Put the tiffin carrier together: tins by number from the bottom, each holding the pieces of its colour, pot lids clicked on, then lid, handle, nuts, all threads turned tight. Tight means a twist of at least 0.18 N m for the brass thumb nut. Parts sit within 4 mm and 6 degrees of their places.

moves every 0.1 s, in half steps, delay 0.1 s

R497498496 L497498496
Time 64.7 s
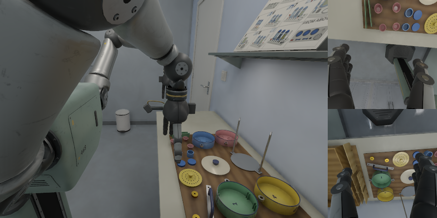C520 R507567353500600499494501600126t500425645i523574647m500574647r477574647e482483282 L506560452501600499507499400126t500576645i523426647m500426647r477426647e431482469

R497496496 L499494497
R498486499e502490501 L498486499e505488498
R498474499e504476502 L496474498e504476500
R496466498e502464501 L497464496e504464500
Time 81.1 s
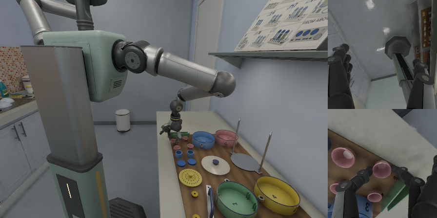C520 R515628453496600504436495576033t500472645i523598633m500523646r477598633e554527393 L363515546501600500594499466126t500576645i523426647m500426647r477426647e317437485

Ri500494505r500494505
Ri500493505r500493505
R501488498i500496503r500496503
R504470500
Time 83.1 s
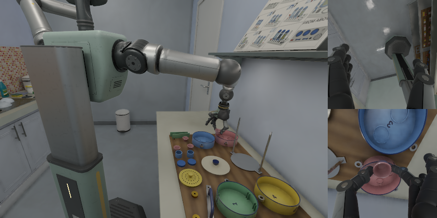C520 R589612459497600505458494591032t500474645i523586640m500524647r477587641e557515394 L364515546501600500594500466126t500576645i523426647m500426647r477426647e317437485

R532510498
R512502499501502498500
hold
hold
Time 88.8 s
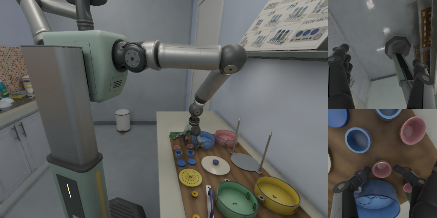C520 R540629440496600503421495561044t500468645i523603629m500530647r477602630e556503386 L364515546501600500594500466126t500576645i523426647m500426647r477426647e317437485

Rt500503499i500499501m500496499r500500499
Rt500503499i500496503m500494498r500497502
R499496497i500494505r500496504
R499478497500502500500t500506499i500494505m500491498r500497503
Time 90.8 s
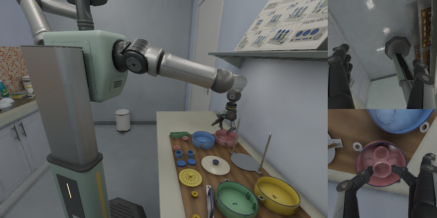C520 R601613462497600505456494589032t500474645i523588641m500524647r477594637e556526405 L364515546501600500594500466126t500576645i523426647m500426647r477426647e317437485

R551502518499510497500e497488588
R533498509499508497500
hold
R502496496499500497500
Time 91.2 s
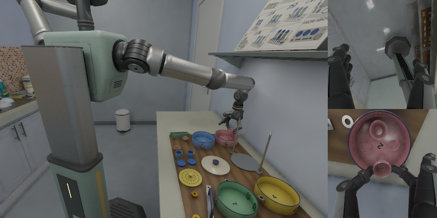C520 R612615467497600505463494593032t500474645i523588641m500524647r477594637e556526424 L364515546501600500594500466126t500576645i523426647m500426647r477426647e317437485

hold
hold
hold
R496498500
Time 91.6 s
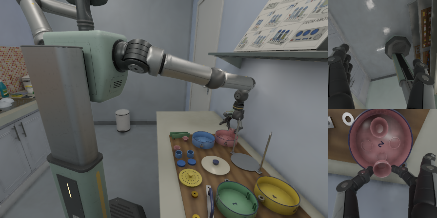C520 R612614467498600505463495593032t500474645i523588641m500524647r477594637e556525424 L364515546501600500594500466126t500576645i523426647m500426647r477426647e317437485

R496496500
hold
hold
R496500498
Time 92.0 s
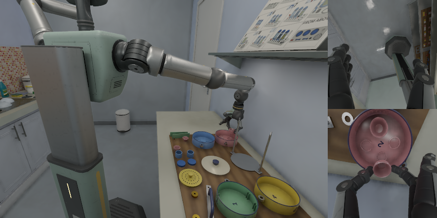C520 R612614467498600505463495593032t500474645i523588641m500524647r477594637e556525424 L364515546501600500594500466126t500576645i523426647m500426647r477426647e317437485

R496518500
R495536502
R496542500
R496540498
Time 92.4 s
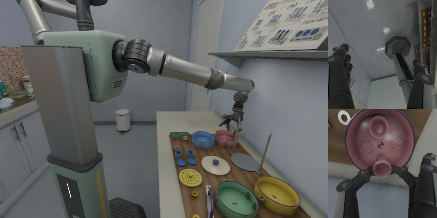C520 R612619467498600505463495593032t500474645i523588641m500524647r477594637e555527426 L364515546501600500594500466126t500576645i523426647m500426647r477426647e317437485

R496530498
R496516498
R496504498
hold
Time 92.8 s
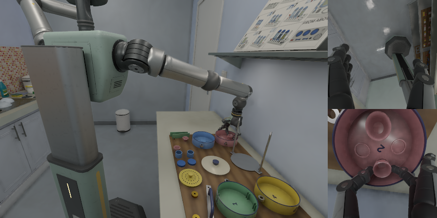C520 R612626467498600505463495593032t500474645i523588641m500524647r477594637e553530432 L364515546501600500594500466126t500576645i523426647m500426647r477426647e317437485

R496498498
hold
hold
hold
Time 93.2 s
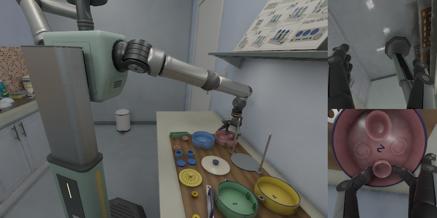C520 R612626467498600505463494593032t500474645i523588640m500524647r477594637e553530433 L364515546501600500594500466126t500576645i523426647m500426647r477426647e317437485

hold
R495498497
hold
hold
hold
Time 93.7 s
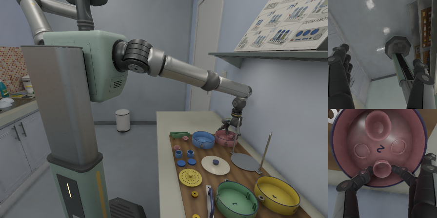C520 R612626467498600505463495593032t500474645i523588640m500524647r477594637e553530432 L364515546501600500594500466126t500576645i523426647m500426647r477426647e317437485

R496496498t500503499i500501500m500496499
Rt500501500m500499500
Rt500499500m500501500
R496494498t500499500
Rt500498500i500499501m500501500
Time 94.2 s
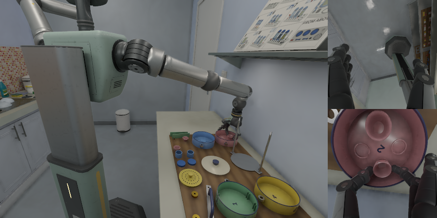C520 R612626467498600505463495593034t500473645i523589640m500526647r477594637e553530432 L364515546501600500594500466126t500576645i523426647m500426647r477426647e317437485

R496494498i500498501m500501500
R496478498t500497500m500503500
R494460499500502500500i500499500
R484452497500506500500i500502499r500502499
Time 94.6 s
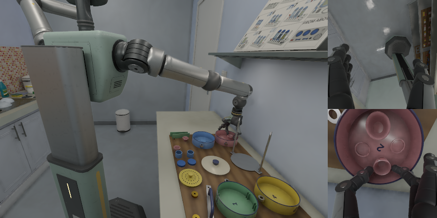C520 R612623467498600505463495593038t500471645i523587641m500527647r477594637e554529430 L364515546501600500594500466126t500576645i523426647m500426647r477426647e317437485

R473454496500510500500i500509494r500505496
R453468495500516500500i500512491r500506495
R436482495502524501500i500507495r500504497
R424488496502528501500r500504497
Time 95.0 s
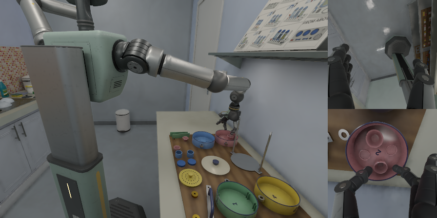C520 R605616466498600505473495596041t500470645i523594636m500529647r477597634e556528416 L364515546501600500594500466126t500576645i523426647m500426647r477426647e317437485

R411490496503534499500i500504497r500504496e502476428
R395494496502540501500i500505496e503460435
R389496495501542503500i500505496r500504496
R390496493501542503500i500504496r500502498
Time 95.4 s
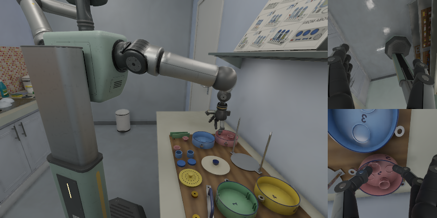C520 R585615465500600505500495600041t500470645i523599632m500529647r477599633e557522399 L364515546501600500594500466126t500576645i523426647m500426647r477426647e317437485

R390496493502544501500i500503497
R392498494502544501500
R390500493501542503500
R392504494501542503500r500505495
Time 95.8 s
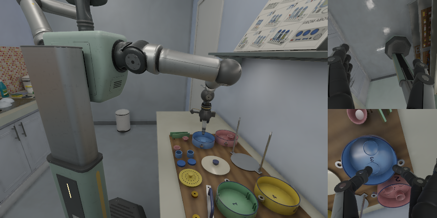C520 R561614463502600505532494595041t500470645i523602629m500529647r477597634e557515392 L364515546501600500594500466126t500576645i523426647m500426647r477426647e317437485

R397512492500540500500
R403518493500536500500
R428518496501526503500
R455514496501518503500
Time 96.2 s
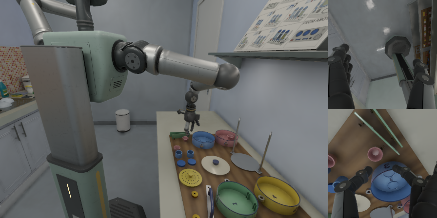C520 R539618462504600504558494581041t500470645i523603629m500529647r477598633e556521393 L363515546501600500594500466126t500576645i523426647m500426647r477426647e317437485

R477506498
R492500498500502500500
hold
hold
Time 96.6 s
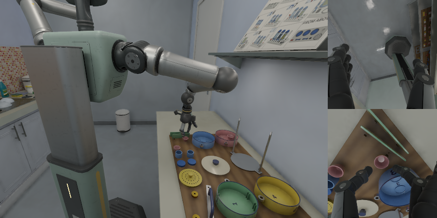C520 R536619461503600504562495579041t500470645i523603629m500529647r477598633e556523393 L364515546501600500594500466126t500576645i523426647m500426647r477426647e317437485

hold
hold
R503498499
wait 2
R498520499
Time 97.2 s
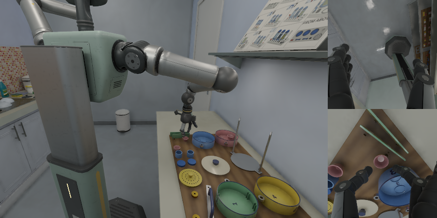C520 R536619462503600504562495579041t500470645i523603629m500529647r477598633e556523393 L364515546501600500594500466126t500576645i523426647m500426647r477426647e317437485

R498542499t500496500m500503500
R499546497
R501534498
R498518499
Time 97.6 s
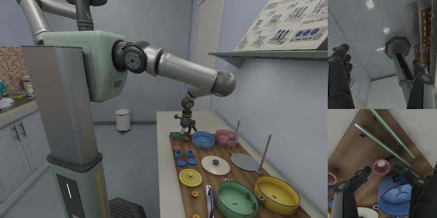C520 R536627462503600504562495579046t500467645i523603629m500531647r477598633e555527394 L364515546501600500594499466126t500576645i523426647m500426647r477426647e317437485

hold
hold
hold
Rt500504500m500496500
Rt500508500m500492500
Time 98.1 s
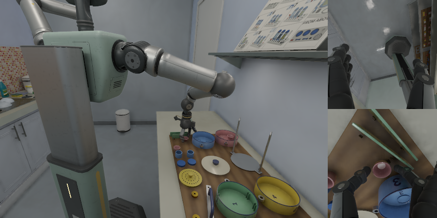C520 R536629462503600504562495579047t500467645i523603629m500531647r477598633e554528394 L363515546501600500594499466126t500576645i523426647m500426647r477426647e317437485

R496498498t500511500m500489500
Rt500506500m500496500
Rt500505499i500497502m500493498r500503497
Ri500494505m500492497r500501500
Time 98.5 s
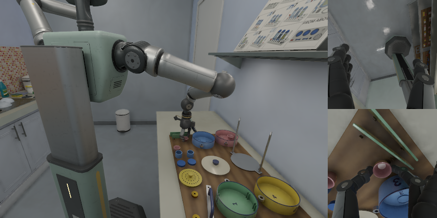C520 R536628462503600504562495579033t500474645i523602629m500525647r477598633e554528394 L364515546501600500594499466126t500576645i523426647m500426647r477426647e317437485

Rt500505498i500494505m500491497r500499501
Ri500495504m500492498r500498502
Rt500506499i500494505r500497502
Ri500493505r500497502
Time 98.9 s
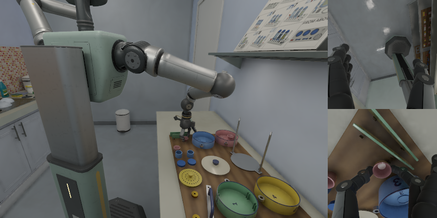C520 R536629462503600504562495579031t500474645i523595635m500523646r477596635e554528394 L364515546501600500594500466126t500576645i523426647m500426647r477426647e317437485

Ri500493504r500497502
Ri500495503r500496503
Ri500496502r500495503
R499494497
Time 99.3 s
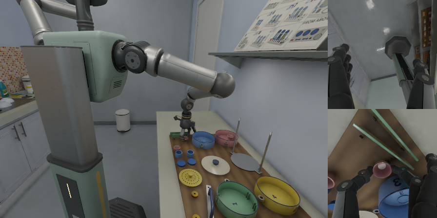C520 R536629462503600504562495579031t500474645i523588639m500524646r477591638e554528394 L364515546501600500594500466126t500576645i523426647m500426647r477426647e317437485

R499478497
R502456501i500499501r500497502
R519438507500506500500
R538430514500510500500
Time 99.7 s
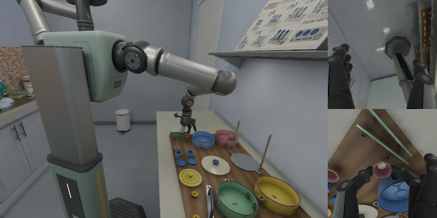C520 R537622462503600504562494578031t500474645i523587640m500524646r477588640e555525394 L364515546501600500594500466126t500576645i523426647m500426647r477426647e317437485

R561440516500516500500
R579462516500520500500
R593480514500520500500
R601492511500520500500
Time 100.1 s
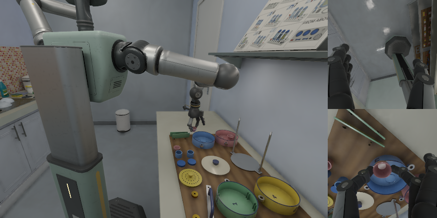C520 R551611466504600504572495570031t500474645i523586641m500524646r477586641e556519394 L363515546501600500594499466126t500576645i523426647m500426647r477426647e317437485

R600498509500522500500
R599498511500522500500e502514528
R596500509498520499500e503510535
R598500510499520497500e505502540
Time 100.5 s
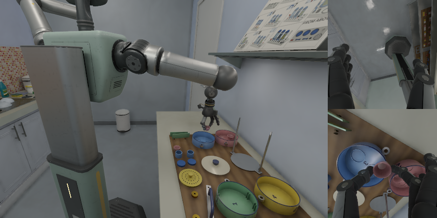C520 R574611469503600503582496557031t500474645i523586641m500524646r477586641e557521397 L364515546501600500594500466126t500576645i523426647m500426647r477426647e317437485

R598504510501522498500e503512548
R593506510501520498500e502512555
R572510508499516497500e500510551
R548508506499512497500e497510538
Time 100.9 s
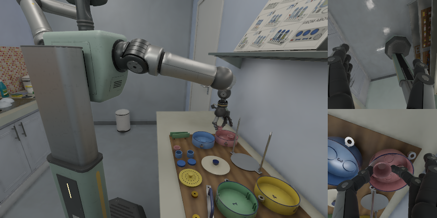C520 R595613472504600502590496544031t500474645i523586641m500524646r477586641e557523407 L364515546501600500594500466126t500576645i523426647m500426647r477426647e317437485

R521504502e498506523
hold
R499496497501500498500
R497498496501500498500
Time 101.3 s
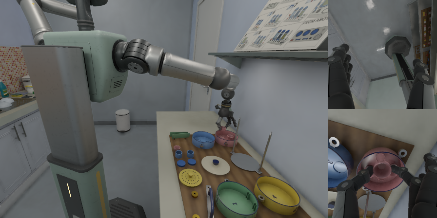C520 R600614473504600502591495541031t500474645i523586641m500524646r477586641e557524413 L364515546501600500594500466126t500576645i523426647m500426647r477426647e317437485

hold
hold
hold
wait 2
R496496498
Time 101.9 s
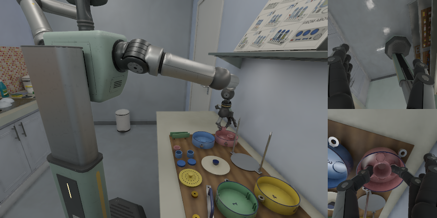C520 R600614472505600502591495541031t500474645i523586641m500524646r477586641e557524412 L364515546501600500594500466126t500576645i523426647m500426647r477426647e317437485

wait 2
R495518497
R494538495
R495548496
R499546497
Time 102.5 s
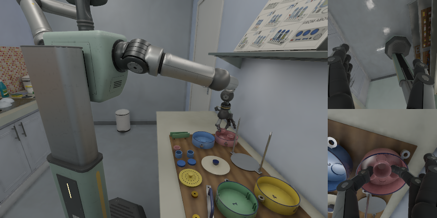C520 R599618472505600502591495541031t500474645i523586641m500524646r477586641e557526413 L364515546501600500594500466126t500576645i523426647m500426647r477426647e317437485

R498532499
R496520498
R496508498
hold
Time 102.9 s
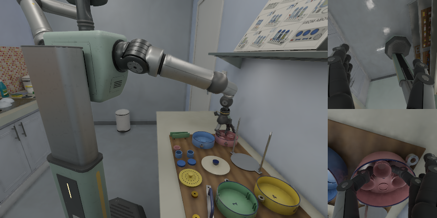C520 R599626472505600502591495541031t500474645i523586641m500524646r477586641e556529414 L364515546501600500594500466126t500576645i523426647m500426647r477426647e317437485

hold
hold
R498496499t500504499m500495499
Rt500501500m500498500
R498494499t500499500m500501500
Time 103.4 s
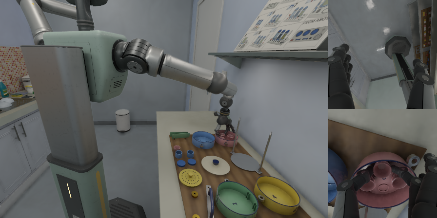C520 R599627472505600502591495541032t500474645i523586641m500524647r477586641e556529414 L364515546501600500594500466126t500576645i523426647m500426647r477426647e317437485

hold
Rt500499500
R496494498t500499500m500501500
R496480498t500497500m500503500
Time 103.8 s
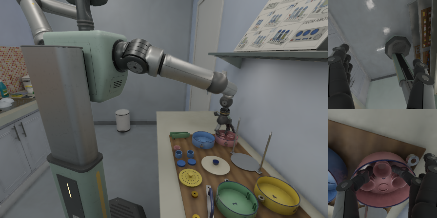C520 R599626472505600502591495541034t500473645i523586641m500525647r477586641e556529414 L364515546501600500594500466126t500576645i523426647m500426647r477426647e317437485

R497462496t500496500
R488450492500498500500t500497500
R473448487500496500500i500507495r500507495
R445460476500490500500i500511492r500511492
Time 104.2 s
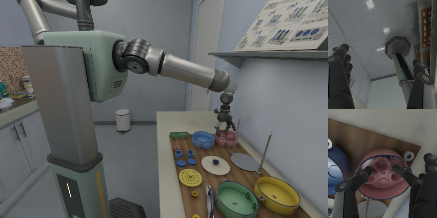C520 R598620472505600502591494541040t500470646i523586641m500528647r477586641e557526411 L364515546501600500594500466126t500576645i523426647m500426647r477426647e317437485

R422476464500486500500i500512492r500512491
R407488457500486500500i500508494r500510493
R403494457500486500500t500500499i500506495r500507495
R399498455499484502500
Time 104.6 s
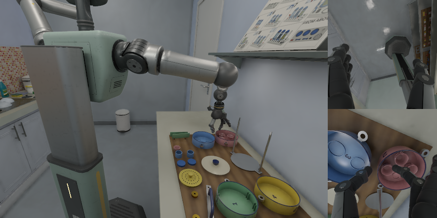C520 R581614463506600503586494550041t500469646i523599632m500528647r477600631e557514394 L364515546501600500594500466126t500576645i523426647m500426647r477426647e317437485

R399500455501484503500
R401502456501484503500i500502499
R403504457499484502500
R403504457499486502500r500501499
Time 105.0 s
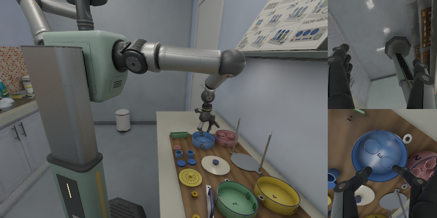C520 R560614453505600503580494560041t500470645i523603629m500528647r477602630e556504387 L364515546501600500594500466126t500576645i523426647m500426647r477426647e317437485

R402506455499486502500
R406508456500484500500
R404510455502484501500
R406510456502486501500
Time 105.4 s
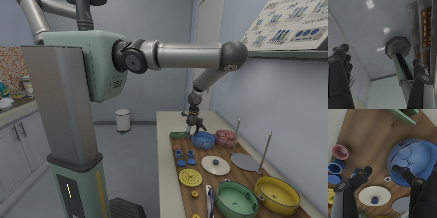C520 R538616443505600503572494569041t500469645i523603629m500528647r477601630e555500384 L364515546501600500594500466126t500576645i523426647m500426647r477426647e317437485

R411510459499486502500
R429510468499488502500
R451508476500492500500
R475504488500496500500
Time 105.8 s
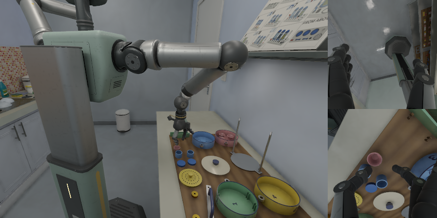C520 R522618436504600504566495575041t500469645i523603629m500528647r477601630e555501384 L363515546501600500594499466126t500576645i523426647m500426647r477426647e317437485

hold
hold
hold
hold
hold
